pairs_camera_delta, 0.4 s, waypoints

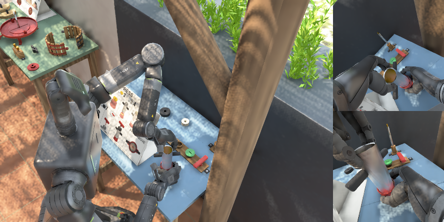R 0 268 1551, -25 -18 95, 96 -19 21, 52, tips 16 14 124, 24 81 125, 7 81 125, -10 43 56, -22 41 51. L 2 176 1460, -3 68 74, -86 36 -36, 40, tips 16 -18 124, 24 -74 126, 6 -71 125, -10 -43 56, -22 -42 51. Base. Camera 1352, 2 -68 -74

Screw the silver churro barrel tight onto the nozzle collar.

R: position x=-1 y=+0 z=+0 rotation rx=+0.1 ry=-0.1 rz=-0.1 grip=-15 thumb thumb_x=+2 thumb_y=+37 thumb_z=-10 index index_x=-1 index_y=-17 index_z=-3 middle middle_x=-1 middle_y=-18 middle_z=-4 ring ring_x=+0 ring_y=+0 ring_z=+0 little little_x=+0 little_y=+0 little_z=+0 | L: position x=-1 y=+0 z=+0 rotation rx=-1.3 ry=+36.8 rz=+39.6 grip=-14 thumb thumb_x=+2 thumb_y=-36 thumb_z=-12 index index_x=-3 index_y=+21 index_z=-5 middle middle_x=+0 middle_y=+15 middle_z=-6 ring ring_x=+0 ring_y=+0 ring_z=+0 little little_x=+0 little_y=+0 little_z=+0 | base forward=+0 left=+0 turn_left=+0.0
